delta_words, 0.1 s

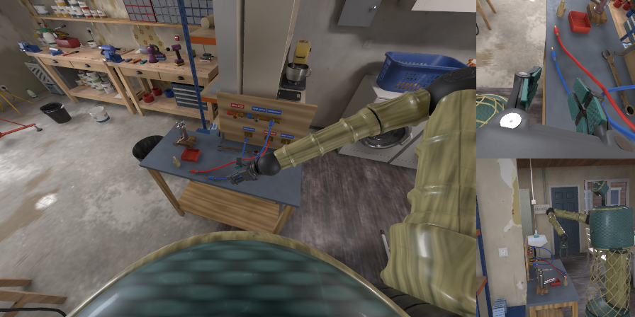R -13 626 450, -56 75 34, 51 -1 86, 60. Head 0 49. Camera 1622, 0 75 66, 100 0 0

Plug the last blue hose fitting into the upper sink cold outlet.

R left 47 down 18 away 12 ccw 10 tipleft 1 E501500
